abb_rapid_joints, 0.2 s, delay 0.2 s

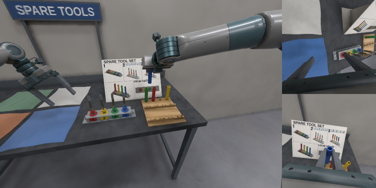R joints 134 37 -117 120 -120 68 -87, 699 -183 252, 85 -3 -53, -4 -100 0, 21. L joints 116 45 -113 72 -49 82 -157, 691 307 130, 0 -42 -91, 1 -91 42, 128. Torso joints 552. Base. Head -11 31. Camera 144 -17 449, 83 -17 -53, -20 -98 0
T_ROB_R: MoveAbsJ [134.0,37.5,-117.2,120.0,-119.7,68.2,-86.9], vmax, fine, tool0;
T_ROB_R: g_MoveTo 20.9;
T_ROB_L: MoveAbsJ [115.9,45.2,-113.0,72.2,-48.7,81.8,-157.0], vmax, fine, tool0;
T_ROB_L: g_MoveTo 128.0;
Set_torso [551.5];
Set_base [0.0,0.0,0.0];
Set_head [-11.5,31.5];

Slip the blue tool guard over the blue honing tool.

T_ROB_R: MoveAbsJ [135.3,25.3,-112.3,118.9,-114.2,74.2,-78.9], vmax, fine, tool0;
T_ROB_R: g_MoveTo 0.3;
Set_base [-0.1,0.0,0.0];
